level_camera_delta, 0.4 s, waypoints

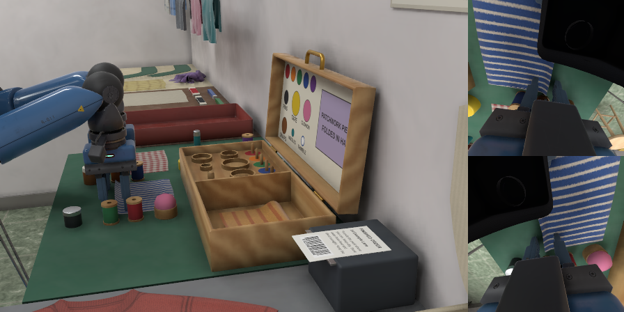R -246 403 954, 1 100 0, 98 0 19, 31. L -270 403 1078, 1 100 0, -98 1 -19, 31. Base. Camera 1177, -1 31 95, 100 3 0

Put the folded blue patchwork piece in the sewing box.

R502501501500500500490 L502501500500500500489 B500500500
